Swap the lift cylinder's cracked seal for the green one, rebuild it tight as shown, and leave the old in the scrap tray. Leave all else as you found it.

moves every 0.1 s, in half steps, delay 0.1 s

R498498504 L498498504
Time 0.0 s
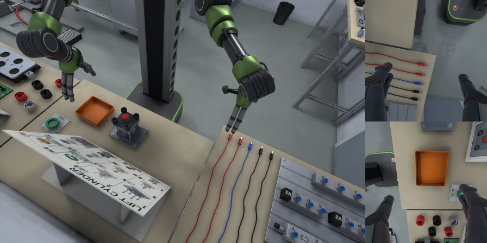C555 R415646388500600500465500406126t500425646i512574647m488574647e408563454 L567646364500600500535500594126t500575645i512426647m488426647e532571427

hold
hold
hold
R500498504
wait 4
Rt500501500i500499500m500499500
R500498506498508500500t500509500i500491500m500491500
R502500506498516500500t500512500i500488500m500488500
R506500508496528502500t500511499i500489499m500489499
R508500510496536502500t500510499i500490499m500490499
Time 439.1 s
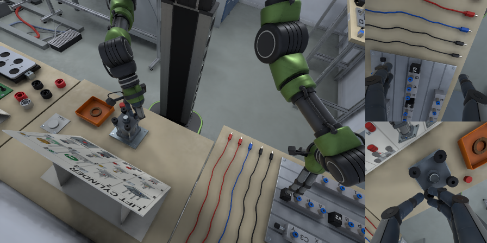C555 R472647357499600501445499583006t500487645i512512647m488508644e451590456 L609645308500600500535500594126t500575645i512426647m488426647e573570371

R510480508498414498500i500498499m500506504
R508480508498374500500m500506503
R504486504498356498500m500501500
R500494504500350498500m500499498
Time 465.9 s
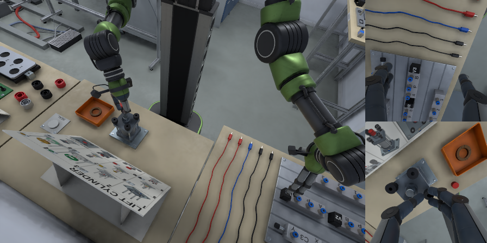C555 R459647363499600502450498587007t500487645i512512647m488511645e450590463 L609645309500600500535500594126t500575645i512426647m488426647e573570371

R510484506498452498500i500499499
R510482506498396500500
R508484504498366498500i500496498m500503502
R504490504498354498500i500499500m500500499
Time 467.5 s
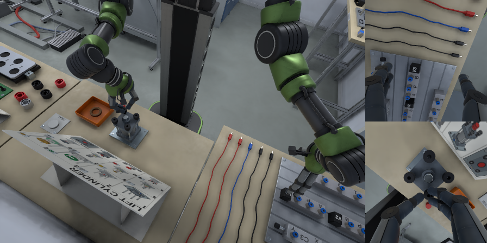C555 R461647364500600500406500467007t500487645i512512647m488511646e449588444 L609646308500600500535500594126t500575645i512426647m488426647e573570371

R500514504500648500500
R502514506500650498500
R502512506498650498500m500500502
R502512506496642498500m500501503
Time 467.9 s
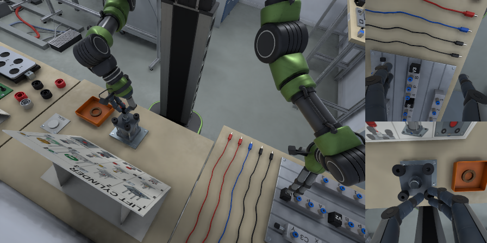C555 R460647363499600501413498550006t500487645i512512647m488511645e449590456 L609645309500600500535500594126t500575645i512426647m488426647e573570371

R502512506496634498500
R506500506496604498500m500501503
R508482506496562498500m500501503
R510476506i500504501m500501503
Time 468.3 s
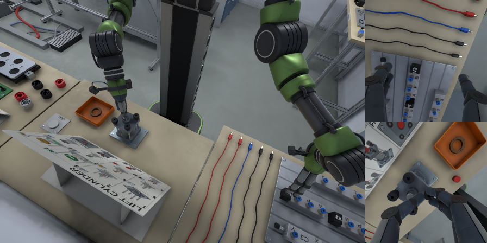C555 R459647363500600501468499595005t500487645i512509646m488511646e450591465 L608645308500600500535500594126t500575645i512426647m488426647e573570371

hold
Ri500501500m500499499
hold
R496498502
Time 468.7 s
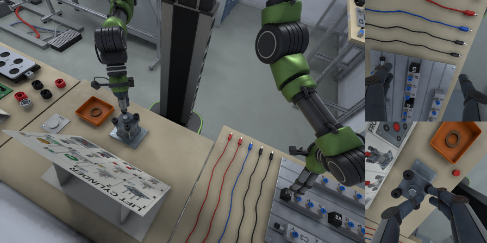C555 R461644363500600500474500596007t500487645i512512647m488512648e449591467 L609646309500600500535500594126t500575645i512426647m488426647e574570371

hold
hold
R500498502500498500500t500499500m500501500
R500498502500486500500t500491500i500509500m500509500
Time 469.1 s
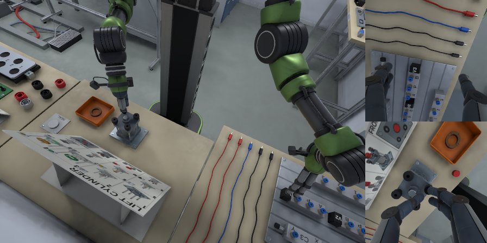C555 R460644363500600500474500596007t500487645i512512647m488511647e449590467 L609645308500600500535500594126t500575645i512426647m488426647e573570371

R500500504500470500500t500490500i500510500m500510500
R498500504502446502500
R498500504502428502500
R498500504502412502500
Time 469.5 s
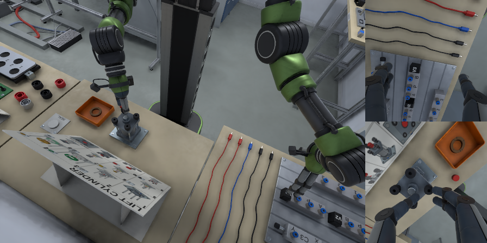C555 R460644364499600501454499589026t500478646i512521647m488521647e450591466 L609645308500600500535500594126t500575645i512426647m488426647e573570371

R498500504502406502500
R498500506502402502500
R498500506502402502500
R498500506502402502500
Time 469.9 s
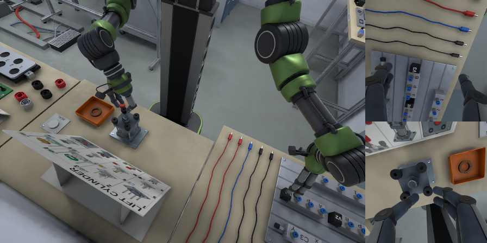C555 R460644364497600501414497551027t500477646i512522647m488521647e450590460 L609646308500600500535500594126t500575645i512426647m488426647e573570371

R498500504502402502500
R498502504502406504500
R498506504502414504500
R498522504502440502500
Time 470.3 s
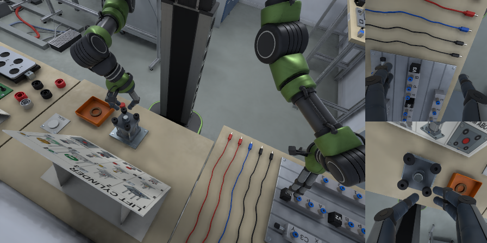C555 R460645365494600499400494497027t500477646i512522647m488521647e449590452 L609645308500600500535500594126t500575645i512426647m488426647e573570371

R498536504
R498532504
hold
hold
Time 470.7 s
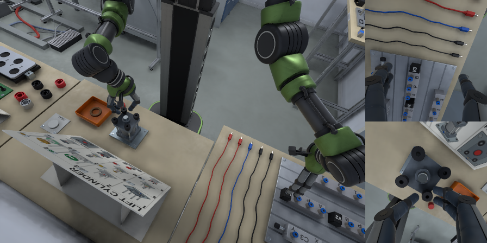C555 R460650365494600499403494477027t500477646i512522647m488521647e449589448 L609646308500600500535500594126t500575645i512426647m488426647e573570371

hold
R500500502t500504500i500496500m500495500
Rt500505500i500495500m500494500
Rt500505500i500495500m500494500
Rt500505500i500495500m500494500
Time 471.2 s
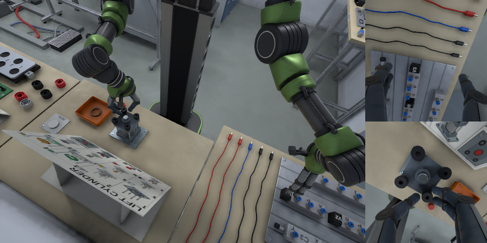C555 R460650365494600499403494477021t500480646i512519647m488518647e449589448 L609646308500600500535500594126t500575645i512426647m488426647e573570371

Rt500505500i500495500m500499499
R500498502500504500500t500505500i500495500
R500500502500532500500t500501500i500499500m500497499
R498500502500564500500t500508496i500494497m500490497
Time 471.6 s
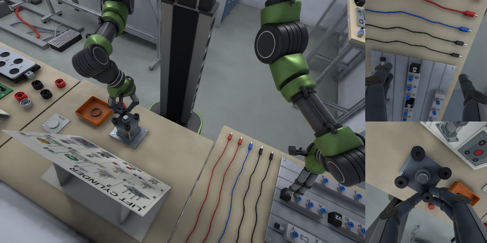C555 R460650365494600499403494478014t500484646i512515647m488517647e449589448 L609645308500600500535500594126t500575645i512426647m488426647e573570371

R498500500500588500500t500514493i500489495m500485495
R498500500498596500500t500519490i500486493m500482493
R498500502498598500500i500488495
R498498502498598500500t500518492
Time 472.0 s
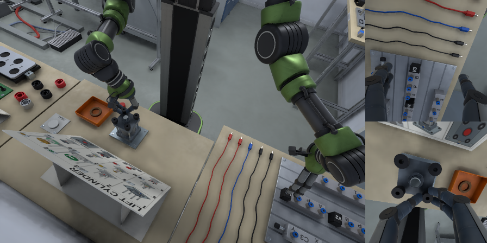C555 R460650364494600502402493520011t500486645i512512645m488516647e449590453 L609646308500600500535500594126t500575645i512426647m488426647e573570371

R498498504500600500500i500490496m500481492
R500498506500600500500t500517493i500492497m500480492
R500498506498600500500i500495498m500478491
R502498506498594500500
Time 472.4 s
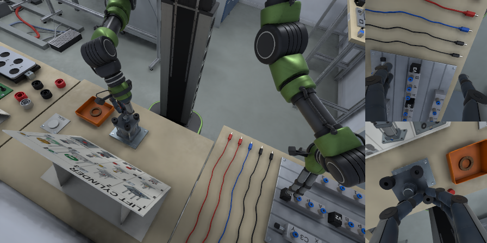C555 R459650363495600506430493571008t500487644i512507644m488517647e450590460 L609646308500600500535500594126t500575645i512426647m488426647e573570371

R502498506498568500500t500515493i500499499m500477490
hold
Ri500502500m500475489
hold
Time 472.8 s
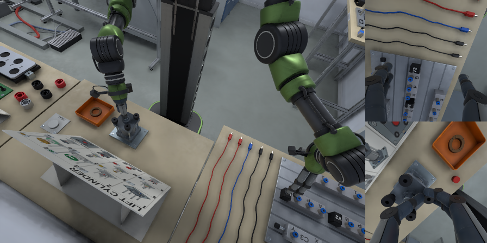C555 R458650363498600506465494593006t500488644i512504643m488519648e450591463 L609645308500600500535500594126t500575645i512426647m488426647e573570371

R506498508500502500500
hold
Rt500507497m500486495
R506494508t500501500i500501500m500499500
R506492508t500499500i500502500m500501500
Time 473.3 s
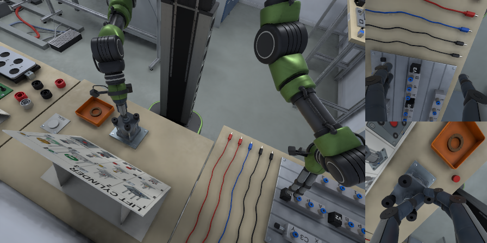C555 R458650363498600505466494594006t500488644i512504643m488519648e450591464 L609645308500600500535500594126t500575645i512426647m488426647e573570371

R506490508t500497500i500503500m500502500
R506478508t500496499i500505500m500503499
R506458508t500493500i500513501m500505499
R508450504500488500500t500491501i500517502m500502499
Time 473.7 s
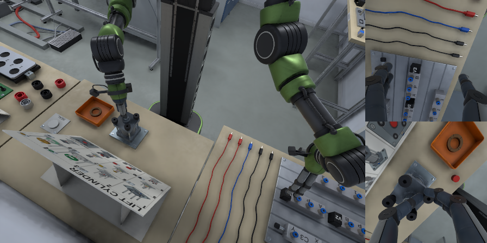C555 R458649363498600506467494594011t500485644i512505643m488522648e450591464 L609646308500600500535500594126t500575645i512426647m488426647e573571371

R506456498500464500500t500495501i500515502m500499499
R506470486500440500500t500498501i500507502
R506480474502420500500
R510488462500410500500t500500501
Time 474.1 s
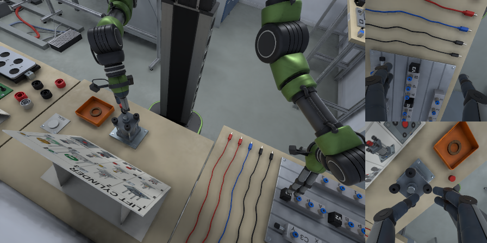C555 R460642363497600505451494587027t500478645i512522646m488523647e450590462 L609646309500600500535500594126t500575645i512426647m488426647e574570371

R513492458500406500500m500499500
R517496456500406498500
R517500458500406498500
R517504458500404498500
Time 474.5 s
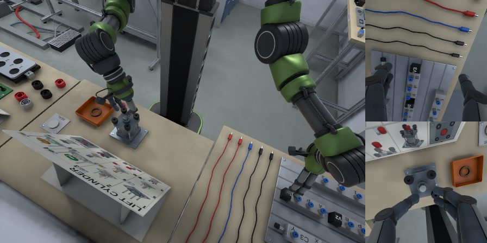C555 R462641356494600503413493550027t500478646i512522646m488522647e450589450 L609646308500600500535500594126t500575645i512426647m488426647e573570371

R516510460500404500500
R514516464500408500500
R510522472500414500500
R506530482500432498500
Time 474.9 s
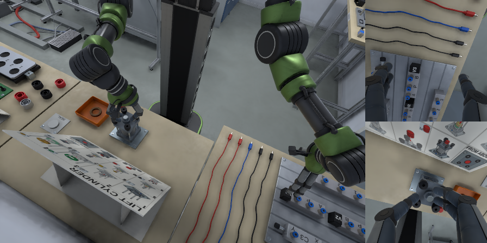C555 R465642349493600500400493495027t500478646i512522646m488522647e450586435 L609646308500600500535500594126t500575645i512426647m488426647e573570371

R502540494500460498500
R500538500
R500526504500496500500
hold
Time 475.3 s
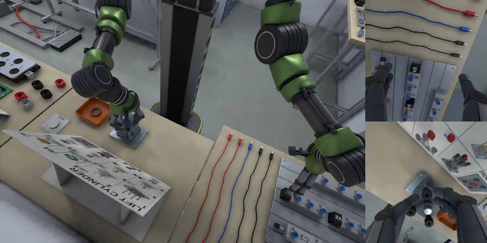C555 R466649346494600498406494466027t500478646i512522646m488522647e450583428 L609646308500600500535500594126t500575645i512426647m488426647e573571371

hold
hold
Rt500505500i500496500m500496500
R496500500m500495500
Rt500506500i500496500m500495500
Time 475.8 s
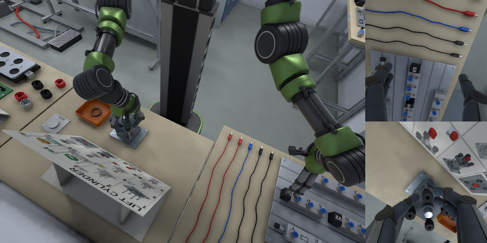C555 R466650346494600498406494465025t500479646i512521646m488521647e451583427 L609646308500600500535500594126t500575645i512426647m488426647e573570371

Rt500505500i500496500m500495500
Rt500501500i500496500m500495500
R498496504500504500500i500496500m500498500
R498498502500532500500i500496500m500500499
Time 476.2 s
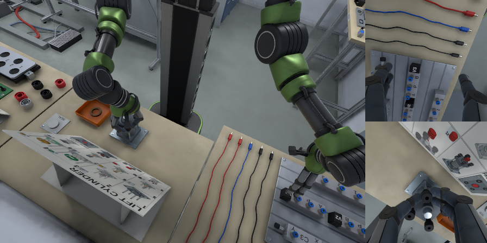C555 R466650346494600498406494465016t500483646i512516646m488516647e450583427 L609646308500600500535500594126t500575645i512426647m488426647e573570371

R500500502498562500500i500496500
R500500500498586500500t500502499i500501500m500499499
R500498502498594500500t500509496i500497498m500493498
R500498502500598500500t500516493i500491496m500487496
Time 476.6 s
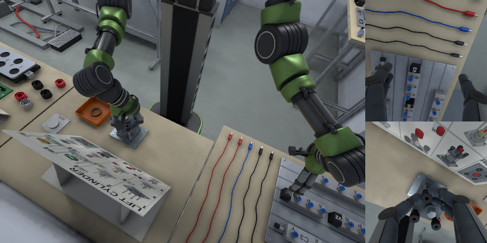C555 R466650346493600500400493494015t500482646i512513647m488517646e450585431 L609646308500600500535500594126t500575645i512426647m488426647e573570371

R498498500500598500500t500515494
R498498500498598500500t500515494i500491496m500486495
R498498502498596500500t500516493i500491496m500484494
R498498502498596500500t500517493i500490496m500482493
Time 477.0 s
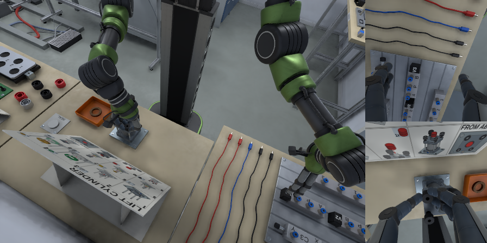C555 R466650345494600504413493549011t500485645i512511645m488516647e451587438 L609646308500600500535500594126t500575645i512426647m488426647e573570371

R500498504498592500500m500481492
R500496504498566500500i500493497
Rt500516493m500480492
Ri500496498m500478491
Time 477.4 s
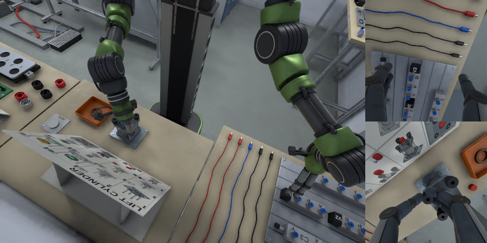C555 R465650345497600506449493586008t500487644i512507644m488518647e451588443 L609646308500600500535500594126t500575645i512426647m488426647e573570371

hold
R504498504
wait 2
R504494506t500508497i500498499m500488496
R504492506t500499500i500499500m500499500
R504490506t500498500i500501500m500501500
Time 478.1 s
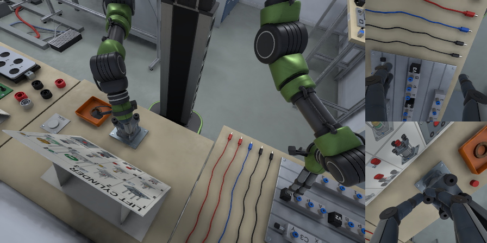C555 R465650345497600506454494589008t500487644i512507644m488518647e451588444 L609645308500600500535500594126t500575645i512426647m488426647e573570371

R504486506t500498500i500503500m500502500
R504474506500500500500t500497500i500504500m500503500
R504462506500498500500t500494500i500510500m500504499
R496462508500482500500i500512501m500503499
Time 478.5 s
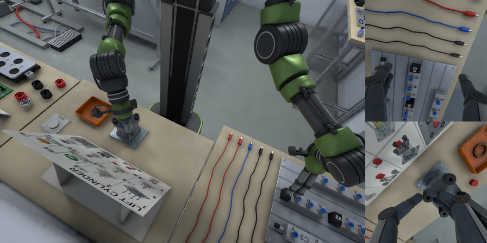C555 R465648345497600505454494589014t500484645i512510645m488521648e451588444 L609646308500600500535500594126t500575645i512426647m488426647e573570371

R486468510500464500500t500496501i500510501m500500499
R468478516500444500500i500505501
R456486523500430500500
R448494529500420500500t500499500m500499500
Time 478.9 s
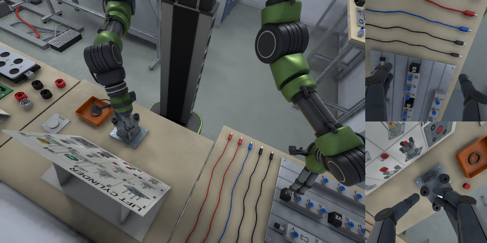C555 R464643346496600505440494579026t500478645i512521646m488523647e451588444 L609646309500600500535500594126t500575645i512426647m488426647e574570371

R450502529500420500500
R460508526500428500500
R472516518500440500500
R484532512502462500500
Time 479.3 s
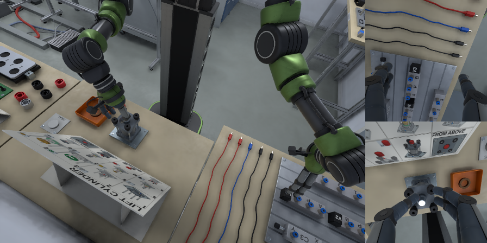C555 R455643351494600502411494545027t500477645i512522646m488522647e448588444 L609645308500600500535500594126t500575645i512426647m488426647e573570371

R492544506
R496538504502494500500
hold
hold
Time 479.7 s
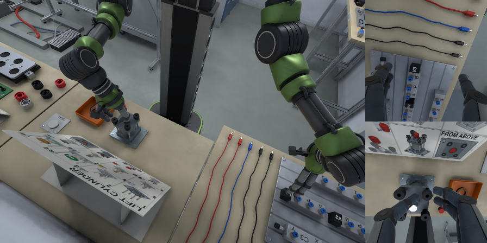C555 R453649352494600502404493529027t500477645i512522646m488522647e448588442 L609646308500600500535500594126t500575645i512426647m488426647e573570371

hold
hold
R500500504t500505500i500496500m500495500
hold
Rt500505500i500496500m500495500
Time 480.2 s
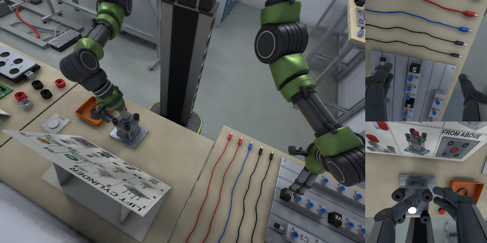C555 R453650352494600502404493529025t500478645i512521646m488521647e448588442 L609646308500600500535500594126t500575645i512426647m488426647e573570371

Rt500505500i500496500m500495500
Rt500505500i500496500m500495500
Rt500499500i500496500m500499500
Rt500501499i500500501m500498499
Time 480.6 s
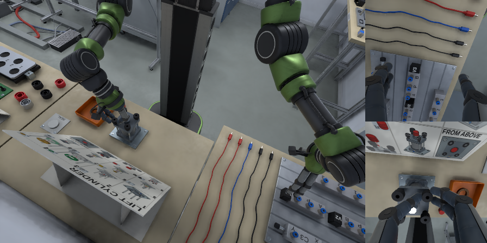C555 R453650352494600502404493529015t500484646i512516647m488516647e448588442 L609646308500600500535500594126t500575645i512426647m488426647e573570371

R498498502498504500500t500508497i500495498m500493497
R498500502498528500500t500516494i500490496m500488495
R498500500498556500500t500517493i500488495m500486495
R498500502498576500500m500486495
R498498500498582500500t500512495i500493497m500488496
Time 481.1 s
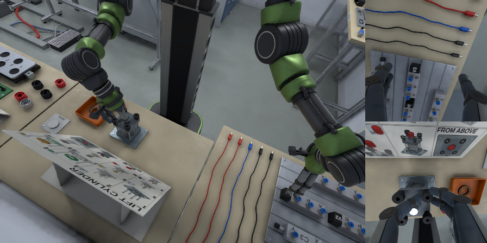C555 R453650352494600503409493541012t500485645i512514646m488515647e448588444 L609646308500600500535500594126t500575645i512426647m488426647e573570371

R498498500498584500500t500514494i500491497m500487495
R496498500498586498500t500516493i500490496m500486495
R496498502498586500500t500518492i500489496m500484494
R498498502498580500500
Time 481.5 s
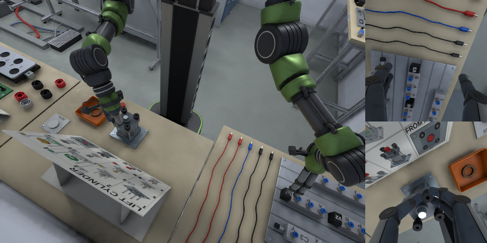C555 R453650351496600505440494580011t500486645i512513646m488515647e449589449 L609646308500600500535500594126t500575645i512426647m488426647e573570371

R500498502498556500500i500492496m500482492
R502498504498530500500t500517492i500493497
R502498504500512500500
hold
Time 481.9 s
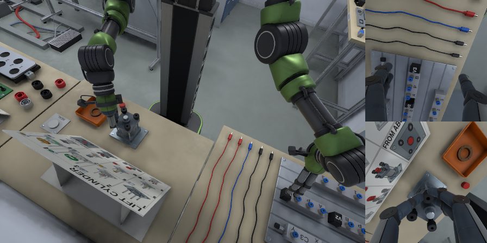C555 R452650351498600505472494596010t500487644i512511645m488517647e449590452 L609645308500600500535500594126t500575645i512426647m488426647e573570371

hold
hold
R502496504t500508497i500496499m500489497
R502494504t500499500i500499500m500499500
R502490504t500498500i500501500m500501500
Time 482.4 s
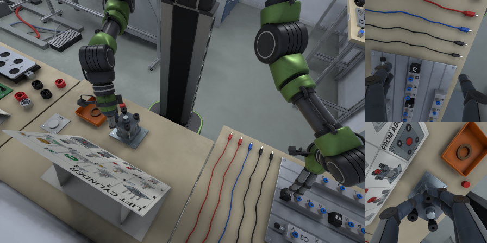C555 R452650351498600506474494596010t500487644i512511645m488517647e450590452 L609646308500600500535500594126t500575645i512426647m488426647e573570371

R504488504t500498500i500503500m500502500
R504480504t500497499i500504499m500503499
R504472506500494500500t500495500i500506499m500504499
R506466506500472500500t500495501i500507500m500502499
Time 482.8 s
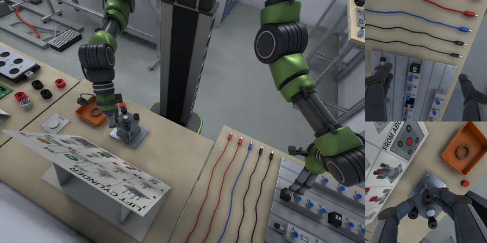C555 R453649351498600506474494596017t500484644i512515646m488520647e450590452 L609645308500600500535500594126t500575645i512426647m488426647e573570371

R512468508500446500500t500496501i500505501
R522472512500422500500
R534476516500408500500t500498500
R542482519500402500500
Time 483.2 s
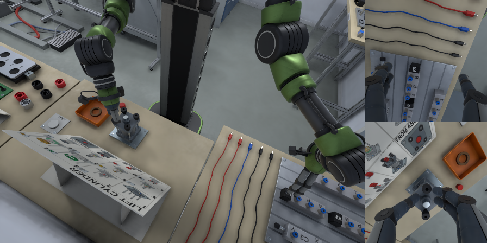C555 R455643352496600505451494587026t500479645i512521646m488522647e449590452 L609646308500600500535500594126t500575645i512426647m488426647e574570371

R548486521500400498500
R550492521502400498500
R550496521502400498500
R546504521502400498500
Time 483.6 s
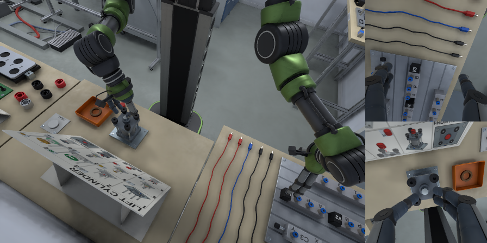C555 R463641355494600502411494545027t500477645i512521646m488522647e450589449 L609646308500600500535500594126t500575645i512426647m488426647e573570371

R544508519500400498500
R534514516500406498500
R524520512500418500500
R512536508502446500500
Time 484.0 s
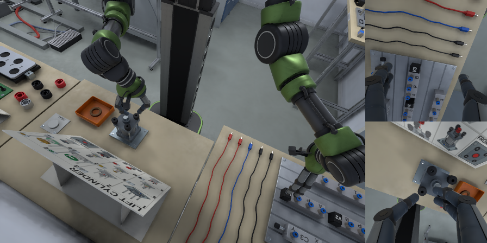C555 R470642358494600498401494487027t500477645i512521646m488522647e451588443 L609646308500600500535500594126t500575645i512426647m488426647e573570371

R506548506
R502540504
R500522504500498500500
R498506502
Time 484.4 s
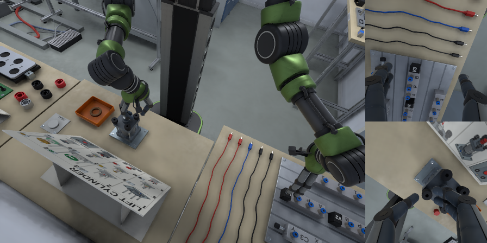C555 R472649359494600498407494464027t500477645i512521646m488522647e452587440 L609646308500600500535500594126t500575645i512426647m488426647e573570371

hold
hold
R498500502t500503500i500497500m500496500
R498502502t500504500i500496500
Rt500504500i500496500m500496500
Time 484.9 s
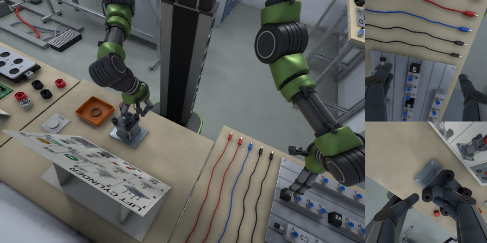C555 R472650359494600498407494464026t500478645i512521646m488521646e452587440 L609646308500600500535500594126t500575645i512426647m488426647e573570371

Rt500504500i500496500m500495500
Rt500504500i500496500
Rt500504500i500496500m500495500
Rt500499500i500496500m500501500
R500498502500506498500t500501500i500499500m500499500
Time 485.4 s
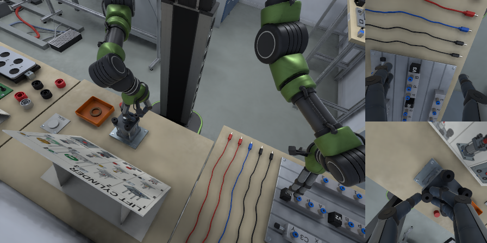C555 R472650359494600498407494464015t500483646i512515647m488516647e452587440 L609646308500600500535500594126t500575645i512426647m488426647e573570371

R500498502500532498500t500508497i500495498m500493497
R500500500498564500500t500514494i500491496m500488495
R500500500498586500500i500491496
R498498500498596500500m500489496
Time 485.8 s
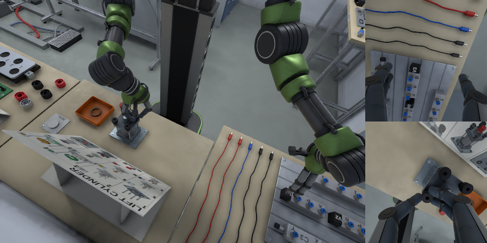C555 R472651358494600499401494486012t500485645i512513646m488515646e451588442 L609646308500600500535500594126t500575645i512426647m488426647e573570371

R498498502500598500500t500513495i500492497m500486495
R498498500500598500500t500515493i500490496m500485494
R498498500498598500500t500517493i500489496m500483494
R498498502498598500500i500491496m500482493
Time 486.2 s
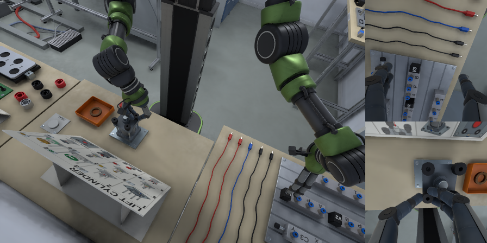C555 R472651358494600503409493542010t500486644i512510645m488516647e451589449 L609646308500600500535500594126t500575645i512426647m488426647e573570371

R498498504498600500500i500493497
R500498506498594500500i500495498m500479492
R502498506498566500500
R502498506498536500500t500515494i500498499m500478491
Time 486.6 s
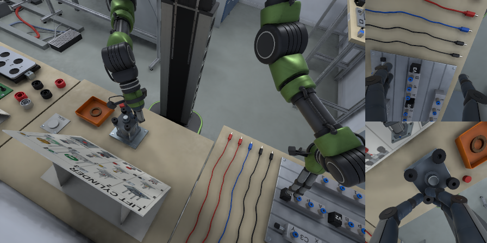C555 R471651357496600505446493584008t500487644i512507644m488518647e451590455 L609646308500600500535500594126t500575645i512426647m488426647e573570371

R504498506
hold
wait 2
R504494506t500507497i500499500m500488496
R504492506t500499500i500500499m500499500
